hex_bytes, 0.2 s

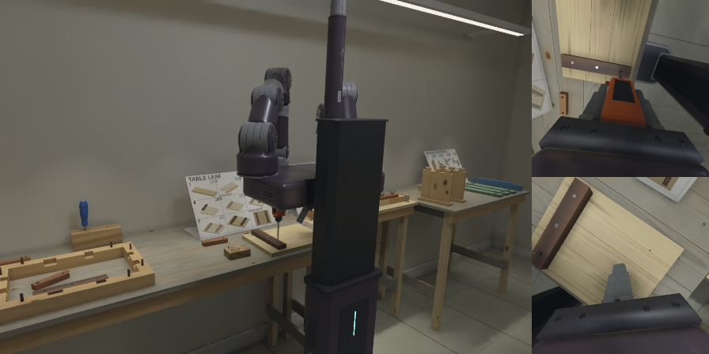R 164 509 1564, -40 91 8, 20 0 98, 0. L 59 403 1404, 1 100 1, 56 1 -83, 46. Base. Camera 1414, 0 20 98, 100 -2 0

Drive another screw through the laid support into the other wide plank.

800800800800800800FF27FD80380F8008008009CF800800800
